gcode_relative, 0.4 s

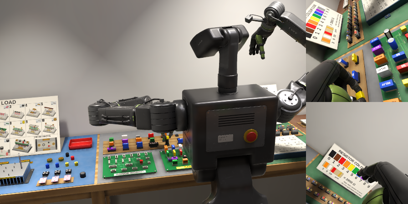R 424 -284 469, 0 0 -100, 100 0 0, 96, tips 15 -12 123, 21 106 124, 4 106 125, -13 107 122, -28 104 102. L 497 133 72, 3 -3 -100, -29 96 -3, 2, tips 15 -34 124, 16 -58 125, 7 -45 63, -10 -42 56, -22 -42 51. Base. Camera -997 371 753, 94 -11 -31, -13 -99 -5

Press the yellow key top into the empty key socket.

T1 G91 G1 X0.0 Y0.4 Z0.1
T2 G91 G1 X-46.1 Y37.4 Z0.3 A0.1 B0.2 C-35.4 S0.0
